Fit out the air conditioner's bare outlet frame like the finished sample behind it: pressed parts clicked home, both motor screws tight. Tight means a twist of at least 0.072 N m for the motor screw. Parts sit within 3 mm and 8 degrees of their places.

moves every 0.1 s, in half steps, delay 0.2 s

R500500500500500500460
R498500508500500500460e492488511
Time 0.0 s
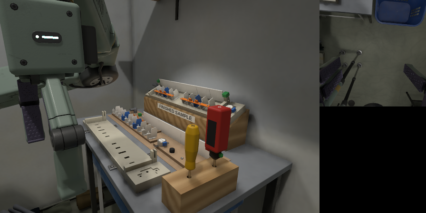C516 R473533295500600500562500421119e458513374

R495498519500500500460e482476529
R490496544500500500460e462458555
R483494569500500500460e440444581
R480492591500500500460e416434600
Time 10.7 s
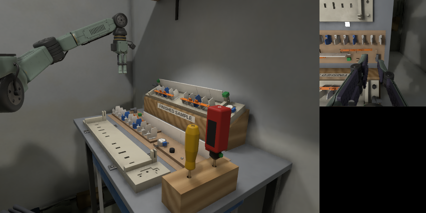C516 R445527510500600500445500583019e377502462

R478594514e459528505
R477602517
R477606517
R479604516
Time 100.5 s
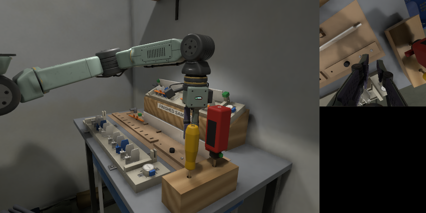C516 R525567380499600500505500400016e453516434

R502544499499502498500
R498520501
R498508501
hold
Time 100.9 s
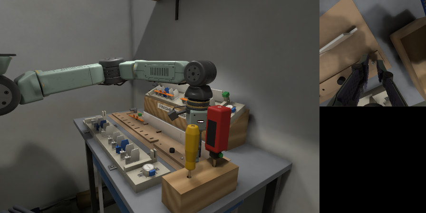C516 R526580381500600500503500400016e453521435

hold
R499508498
R499514498
R500518500
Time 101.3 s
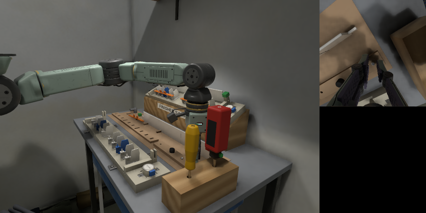C516 R526581381500600500503500400016e453522435

R502514499
R500510500
hold
hold
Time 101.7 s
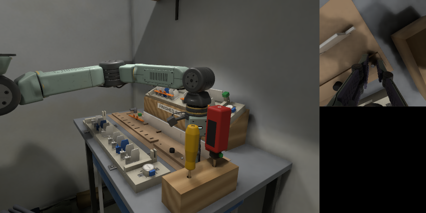C516 R526584380500600500503500400016e453523435

R500502500500498500483
hold
R500502500500500500500
hold
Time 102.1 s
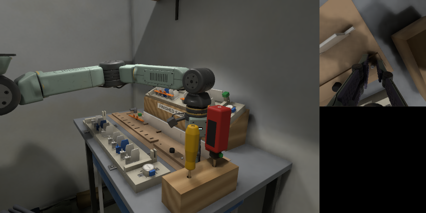C516 R526584381500600500503500400008e453523435

hold
hold
hold
hold
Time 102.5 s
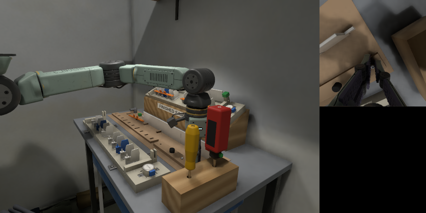C516 R526584381500600500503500400007e453523435

R500490500
R497478499
R485466494
R470464487
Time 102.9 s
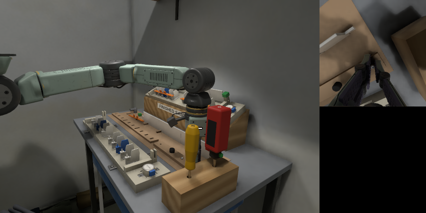C516 R525581380500600500503500400007e453522435

R445466476
R425472468
R413474464
R414480465
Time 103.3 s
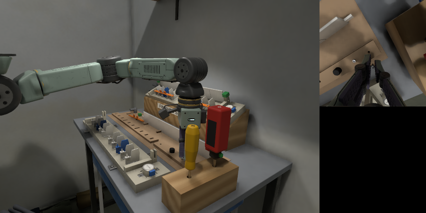C516 R516575376501600500503500400007e449518438

R428492469
R446504477
R470516487
R488520495
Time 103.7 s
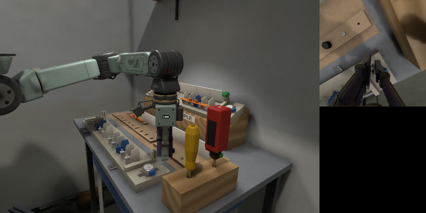C516 R500573370501600500503500400007e445515442

R497516499
hold
hold
hold
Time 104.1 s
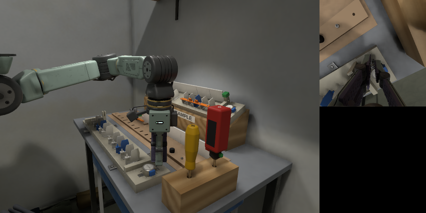C516 R499576369500600500503500400007e445517442

R500506500
R500512500
R500516500
R500516500
R500516500
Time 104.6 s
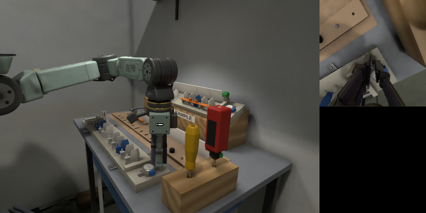C516 R499578369500600500503500400007e445518442

R500512500
R500508500
hold
hold
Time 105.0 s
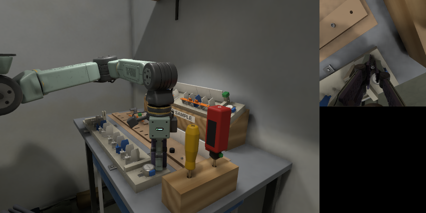C516 R499580369500600500503500400007e446519443

R500502500
R500500500500500500510
R500500500500500500505
hold
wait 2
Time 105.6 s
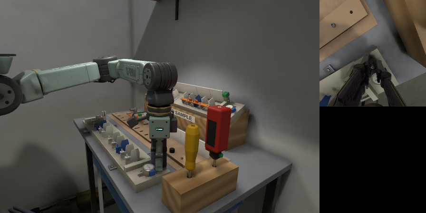C516 R499580369500600500503500400012e446519443

hold
R501488502
R501472502500498500500
R507452508500488500500
R515442515501476502504
R525444525500458500500
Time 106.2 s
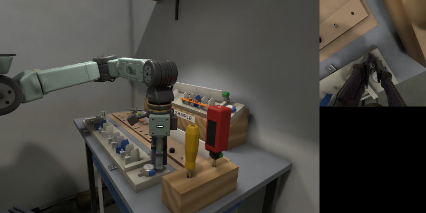C516 R499576370500600500504500400012e445516442

R531460531500446500500
R535476538500436500500
R538488539500434500500
R539498540500434500500
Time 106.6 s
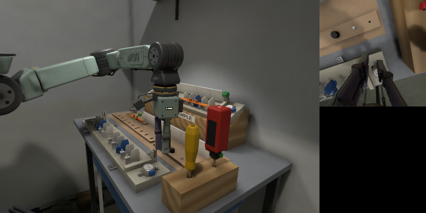C516 R504566375500600500535500406016e444511442

R539506540500434500500
R536520540500436500500
R534534536502440499500
R527552528502452499500
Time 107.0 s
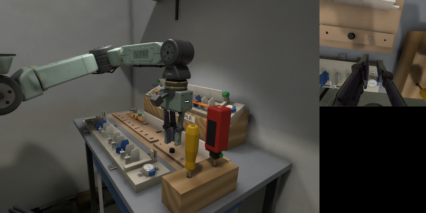C516 R512566383500600500573500432016e444510442

R520560519500466500500
R509554509500484500500
R503538505
R500520500
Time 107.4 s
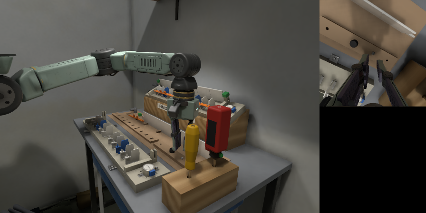C516 R517577388499600500591501458016e445514442

hold
R500500500
hold
R500500500500498500500
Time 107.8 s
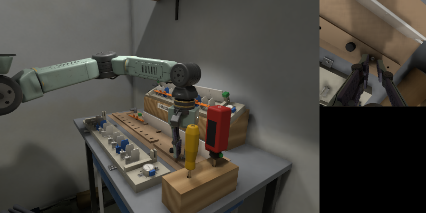C516 R517581388500600500591500458016e445515442

R500508500
R500514500
R500518500
R500514500
R499510498
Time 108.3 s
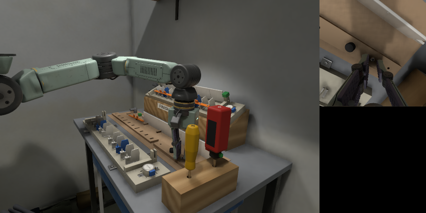C516 R517582389500600500591500459016e445516442

hold
hold
R500500500500500500483
hold
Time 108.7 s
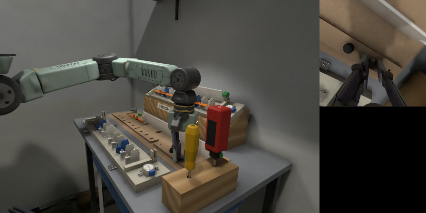C516 R517584388500600500591500459016e445517442

hold
hold
hold
hold
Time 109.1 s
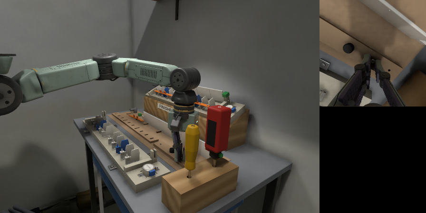C516 R517584388500600500591500459008e445517442

hold
hold
hold
hold
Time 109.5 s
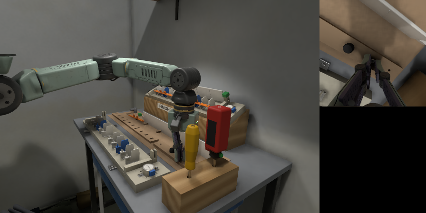C516 R517584388500600500591500459007e445517442

R500488500
R499474498
R492450493
R479434482
R459436463
R440452446
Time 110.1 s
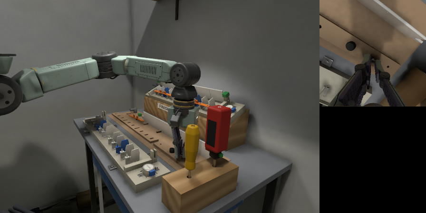C516 R515575387500600500591500459007e444512442

R427472435
R420486430
R418498427
R423508431
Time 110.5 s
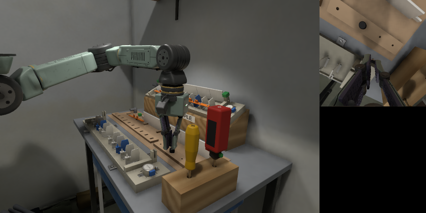C516 R502568374501600501591500459007e442506442

R431522438
R447532454
R468536472
R487532489
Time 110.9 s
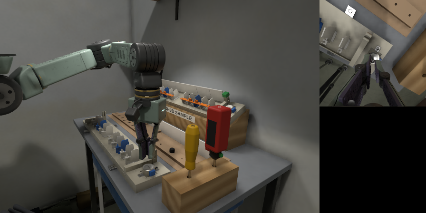C516 R489570363500600501591500459007e443505441

R499518498
R500508500
hold
hold
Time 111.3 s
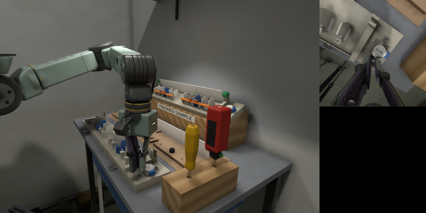C516 R486576361500600500591500459007e444507440

R500506500
R500512500
R500516500
R500514500
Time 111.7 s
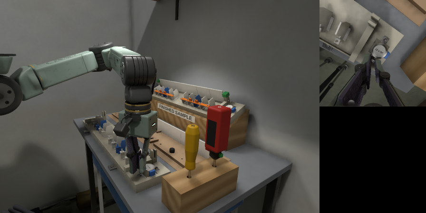C516 R486577361500600500591500459007e444507440

R500514500
R500512500
hold
hold
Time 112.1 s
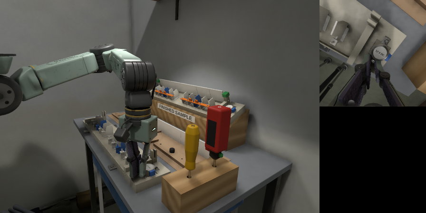C516 R486580361500600500591500459007e445509441

hold
R498500501500500500510
R498500501500500500505
hold
hold
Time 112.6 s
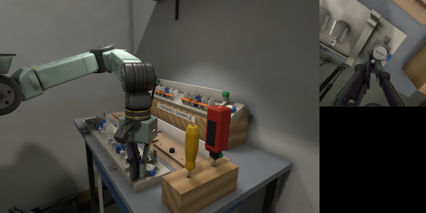C516 R486580361500600500591500459012e444509441

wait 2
R500484500
R502466499500502500500
R506436499
R512412500500504500540
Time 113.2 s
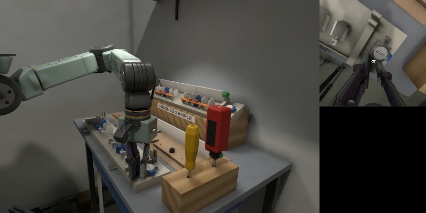C516 R486578361500600500591500459012e444507441

R522394499500506500540
R533390498500512500540
R547398494500516500539
R561404494500520500500
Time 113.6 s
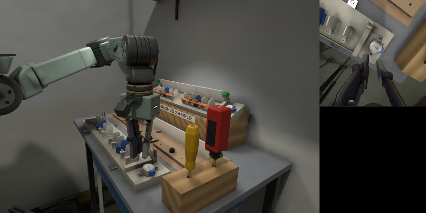C516 R489559361500600500590500456023e443500438

R574414493500524500500
R583428493501528502500
R594438491502532499500
R595450490502532499500
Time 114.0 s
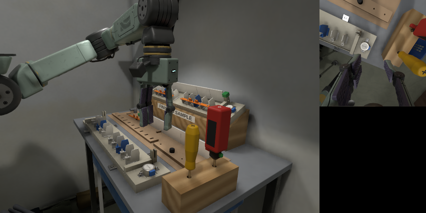C516 R504538359499600499580500440058e449496429

R596454492501532497500
R596458492501532497500
R583470493501528497500
R568484494502524499500
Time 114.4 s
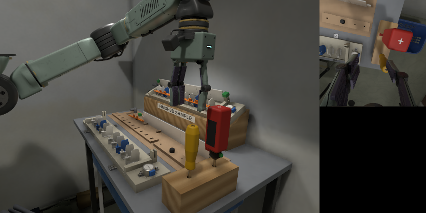C516 R524528358499600499565500424058e458495413

R542504497502514499500
R520518498501506497500
R507520501
hold
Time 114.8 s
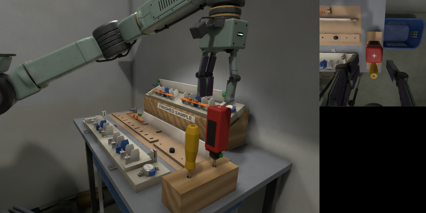C516 R533528357499600500555500417058e462496404

hold
hold
R500508500
R500520500
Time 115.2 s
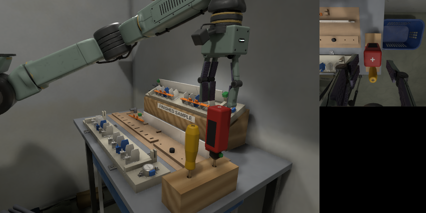C516 R533529357500600500555500417058e462496405

R500540500
R500556500
R501562502
R503556501
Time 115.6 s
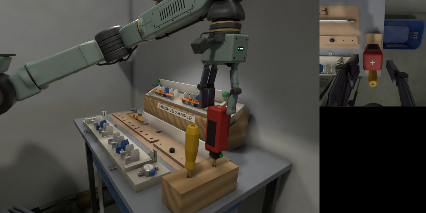C516 R533536357500600500555500417058e463500408

R500542500500502500500
R499526498
R500512500
hold
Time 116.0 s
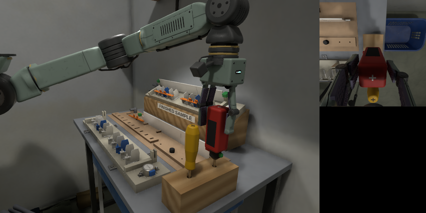C516 R533545357500600500555500416058e463504410

hold
R500498500500500500472
hold
hold
hold
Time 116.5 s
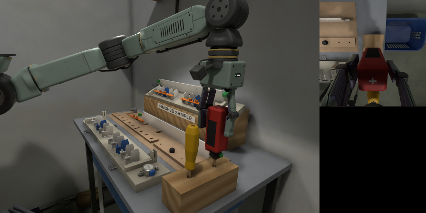C516 R534545357500600500555500416054e463504411

hold
hold
hold
hold
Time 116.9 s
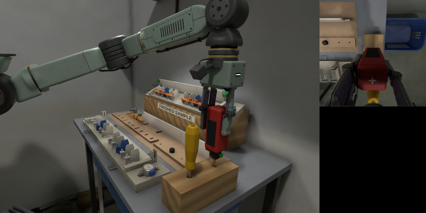C516 R534545357500600500555500416041e463504411

hold
hold
R500488500
R500470500
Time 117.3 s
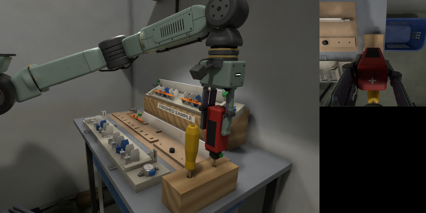C516 R534545357500600500555500416041e463504411

R500440500
R497420499
R497422499
R492444502
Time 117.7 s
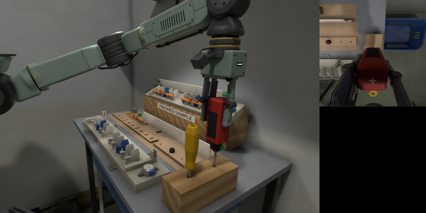C516 R533533357500600500555500416041e463500407

R471470509
R445488517
R419504527
R403512531501498502500
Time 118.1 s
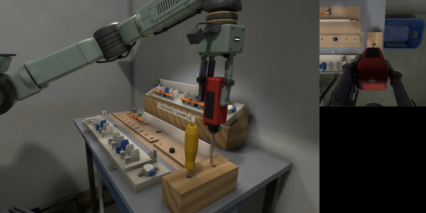C516 R528528358501600500555500416041e460496411

R391516535
R393516534
R405518530e443500571
R424520524
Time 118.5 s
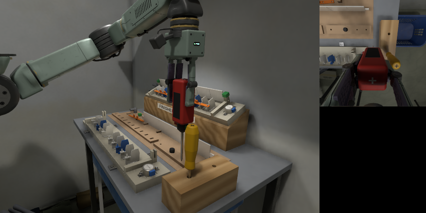C516 R507531365501600501555500417041e448495429

R451522516
R479520507
R494512501
hold
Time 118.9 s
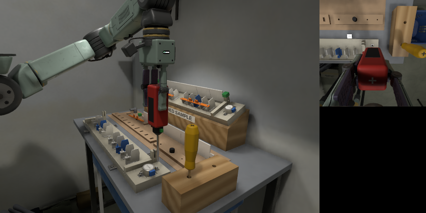C516 R496536369500600501555501417041e442496437

hold
R500506500
R503512501
R503516501
R500514500
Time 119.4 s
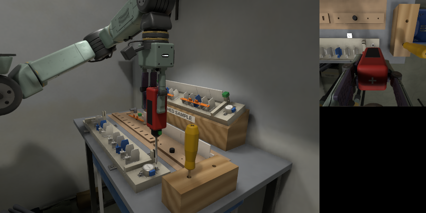C516 R496537369500600501555501417041e442497437

R500514500
R500514500
R501516502
R501518502
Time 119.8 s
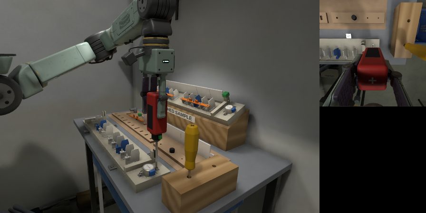C516 R496539369500600501555501417041e442498438

R503520501
hold
R503520501
R501522502
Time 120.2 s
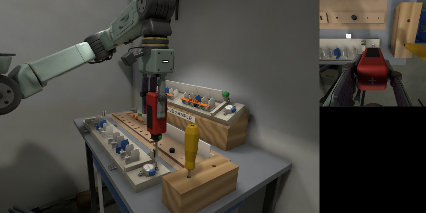C516 R496539369500600501556501417041e443498438

hold
hold
hold
R503522501
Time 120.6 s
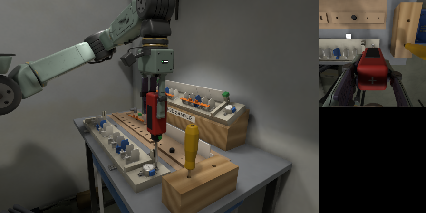C516 R496540369500600501555501417041e442498438

hold
hold
hold
hold
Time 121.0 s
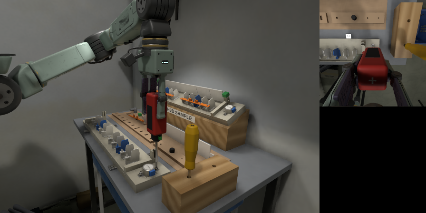C516 R496540369500600501556501417041e442499438

hold
hold
hold
hold
